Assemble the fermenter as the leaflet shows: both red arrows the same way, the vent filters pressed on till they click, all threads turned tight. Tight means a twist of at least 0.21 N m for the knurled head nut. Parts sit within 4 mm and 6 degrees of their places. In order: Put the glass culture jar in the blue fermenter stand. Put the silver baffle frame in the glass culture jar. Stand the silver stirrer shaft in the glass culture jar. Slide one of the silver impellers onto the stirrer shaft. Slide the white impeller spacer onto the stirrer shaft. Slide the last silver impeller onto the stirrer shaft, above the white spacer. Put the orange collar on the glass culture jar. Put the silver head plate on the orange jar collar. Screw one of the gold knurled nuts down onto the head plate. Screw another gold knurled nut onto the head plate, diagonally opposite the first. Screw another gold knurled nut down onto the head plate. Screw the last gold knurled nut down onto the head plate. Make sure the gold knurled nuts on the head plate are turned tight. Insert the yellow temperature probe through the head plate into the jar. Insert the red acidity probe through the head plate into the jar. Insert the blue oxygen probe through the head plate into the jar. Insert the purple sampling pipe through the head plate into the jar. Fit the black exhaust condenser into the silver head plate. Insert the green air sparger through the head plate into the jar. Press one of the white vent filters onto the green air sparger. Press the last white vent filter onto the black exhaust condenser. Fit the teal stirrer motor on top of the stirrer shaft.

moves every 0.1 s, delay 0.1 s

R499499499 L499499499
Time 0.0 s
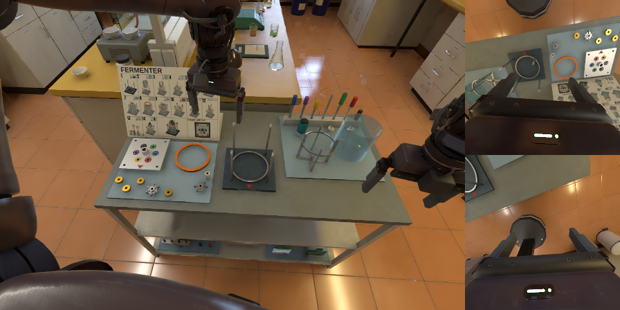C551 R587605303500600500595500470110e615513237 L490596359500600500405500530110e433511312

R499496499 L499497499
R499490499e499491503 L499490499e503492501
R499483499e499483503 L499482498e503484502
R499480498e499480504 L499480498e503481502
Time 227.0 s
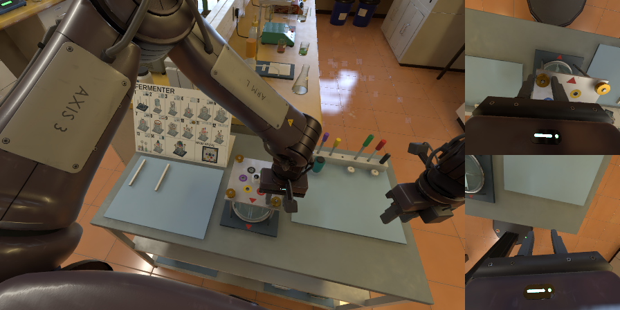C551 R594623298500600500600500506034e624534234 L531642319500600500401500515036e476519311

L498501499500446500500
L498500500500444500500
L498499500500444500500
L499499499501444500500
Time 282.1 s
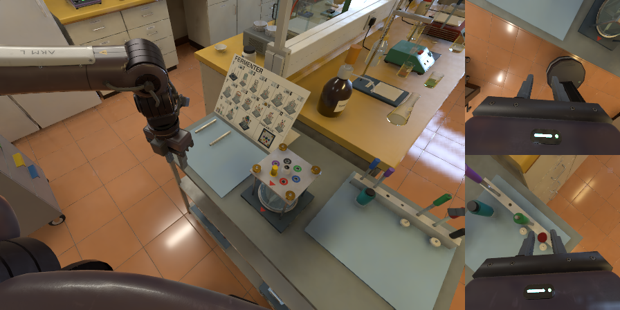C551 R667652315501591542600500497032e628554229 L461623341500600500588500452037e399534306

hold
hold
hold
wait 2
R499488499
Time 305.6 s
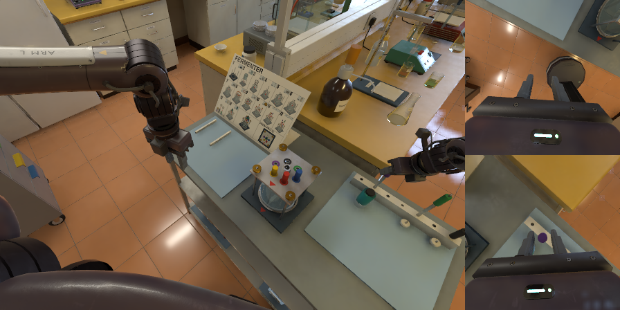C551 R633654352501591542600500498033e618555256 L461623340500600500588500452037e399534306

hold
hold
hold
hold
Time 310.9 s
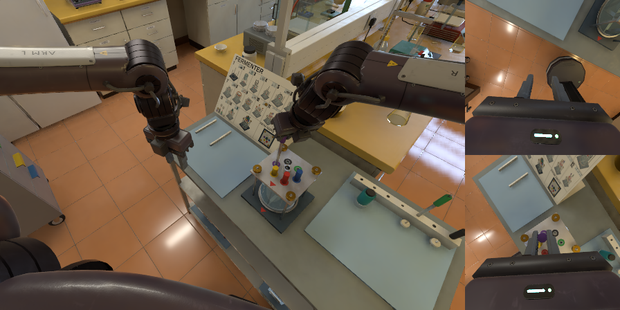C551 R537613356490591541597500524016e595532276 L462624340500600500588500452037e400534306

hold
hold
R501507498
R501516498
R501522498e496509505
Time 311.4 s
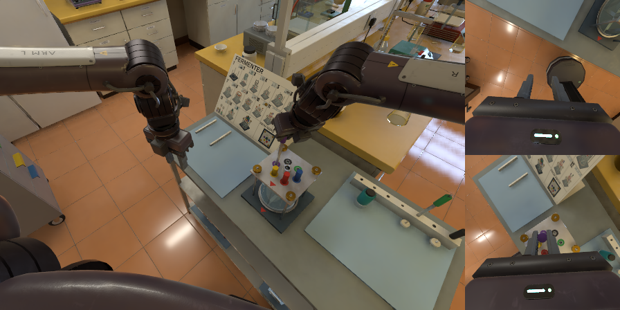C551 R537615356490591541597500524016e596533276 L462624340500600500588500452037e400534306

R501524498
R500525498
R500525498
R501525499
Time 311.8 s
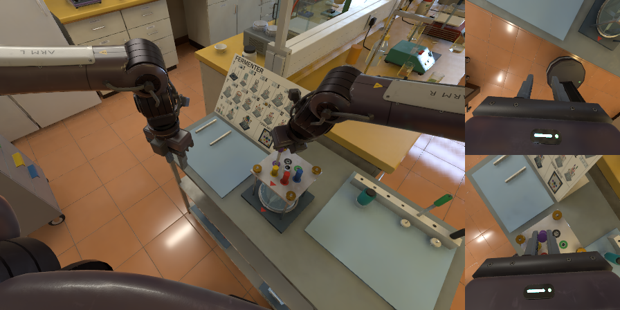C551 R537625356490591541597500524016e595538278 L462623340500600500588500452037e400533305

R501525499
R501522498
R501517498e496509504
R501513498e496505503
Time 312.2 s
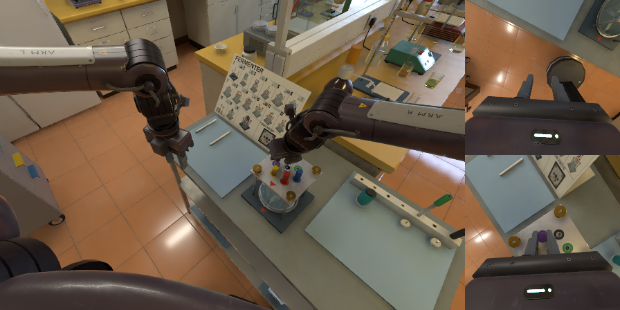C551 R537635356490591541597500524016e594544279 L462623340500600500588500452037e400533305

R501509498500500500510
R501505498
hold
hold
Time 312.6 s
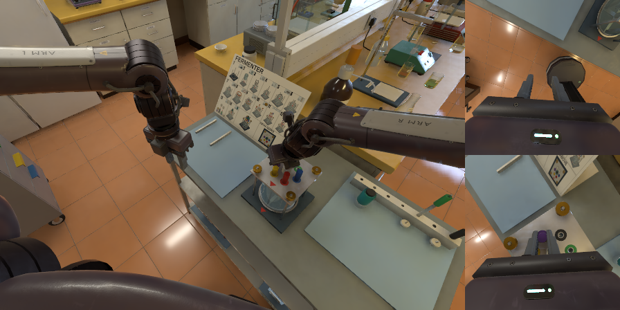C551 R537641356490591541597500524016e594546280 L462624340500600500588500452037e400534305

hold
hold
hold
hold
R500488499
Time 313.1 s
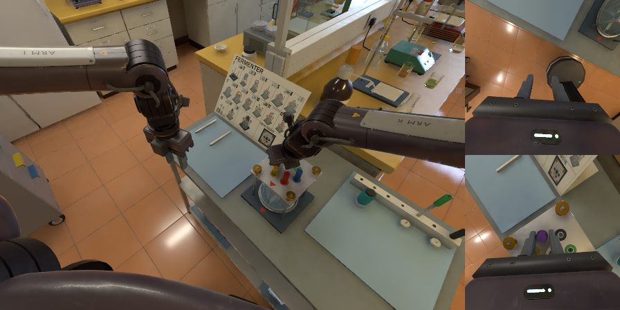C551 R537641356490591541597500524026e593546280 L462624340500600500588500452037e400534306

R500478499
R501471498
R504469497
R521479492501502500500e514487488
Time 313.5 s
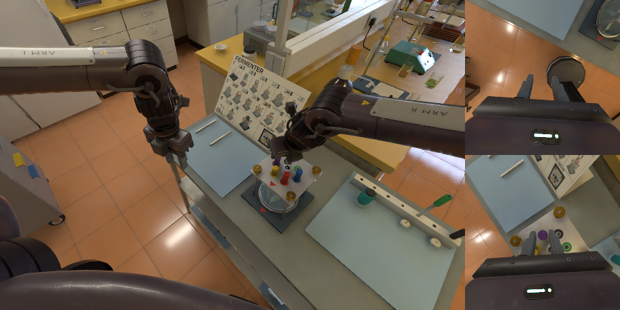C551 R537631356490591541597500524026e595542279 L462624340500600500588500452037e400534305

R540493485501505500500e527494479
R553503481502506501500e534500472
R559508479502506501503
R559510478502506500500
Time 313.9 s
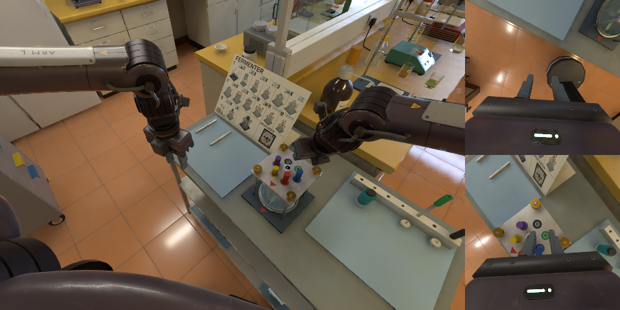C551 R555629349492590544599500517026e606539269 L462624340500600500588500452037e400533306

R559510478502506500500
R558510479502506500500e526507462
R559510478502507500500e522505461
R559509479502507500500e519509461
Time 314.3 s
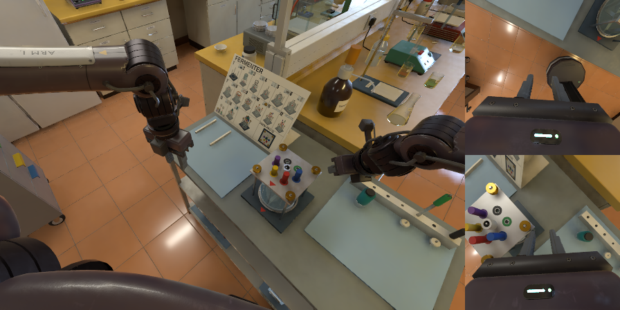C551 R581634340497588547600500507029e620542251 L462624340500600500588500452037e399534306

R559510479502506500500e516512461
R559510479502506500500e513514461
R559510479503507500503
R559510478502507500500
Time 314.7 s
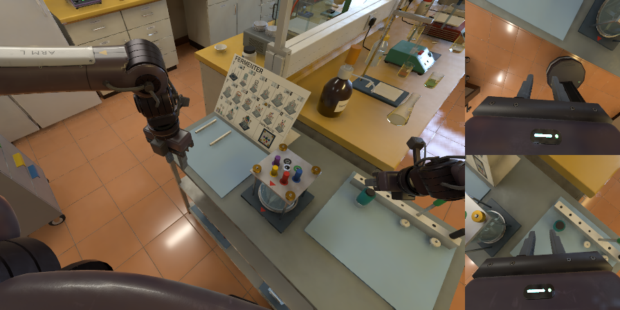C551 R608638331501587550600500497029e627547232 L462623341500600500588500452037e399534306

R559509479502506500500
R558509479502506500500
R558509479502507499500
R558509479503507499500
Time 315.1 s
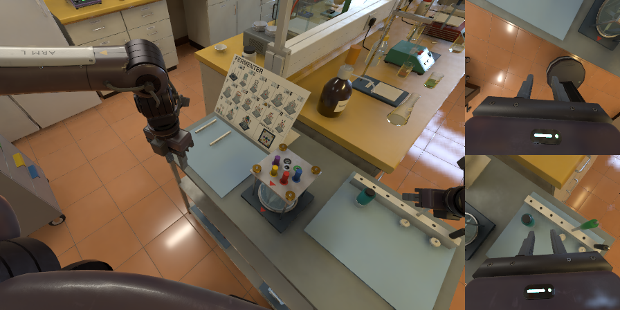C551 R631643323505585552599501489032e629551218 L462624341500600500588500452037e399534306

R559509479503506499500
R558509479502506499500
R557509479502507499503
R550510481502506499500
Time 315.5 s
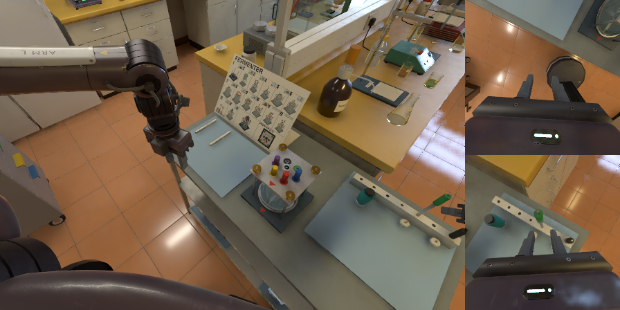C551 R661648312512583554597500478032e629554212 L462623341500600500588500452037e399534306

R540510485501505499500
R524513491501503500500
R509514496501501500503
R502509498
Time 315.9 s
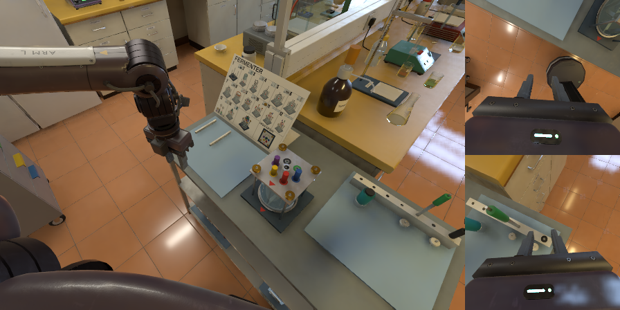C551 R676654307516582555596501472035e629556214 L461623341500600500588500452037e399534306

hold
hold
hold
hold
